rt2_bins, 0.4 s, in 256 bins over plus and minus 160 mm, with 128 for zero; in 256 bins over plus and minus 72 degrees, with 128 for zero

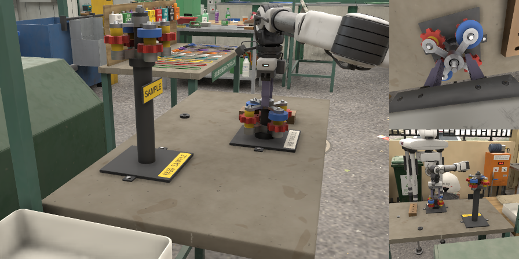R 615 -105 968, -1 0 -100, -29 -96 0, 48. Base. Camera 794 1013 1265, 2 -94 -33, -100 -2 0

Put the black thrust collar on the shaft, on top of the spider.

0 130 126 142 128 128 128 131 128 128 128
